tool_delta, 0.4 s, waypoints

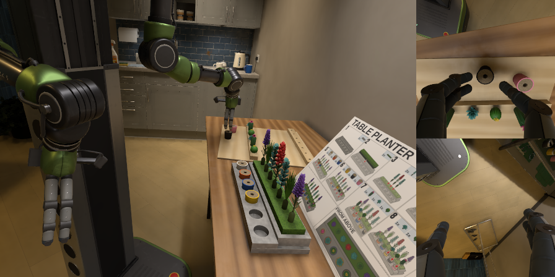R -281 334 345, -9 93 -35, 62 -22 -76, 126, tips 0 -75 146, 12 74 147, -12 74 147. L 127 370 1044, 0 100 0, 22 0 97, 46, tips 0 33 145, 12 -31 146, -12 -31 146. Base. Camera 453, 3 40 92, 100 -6 0

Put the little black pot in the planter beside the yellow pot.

R500500500i500500500m500500500 L499500538500500500499t500500500i500500500m500501500 B500500500
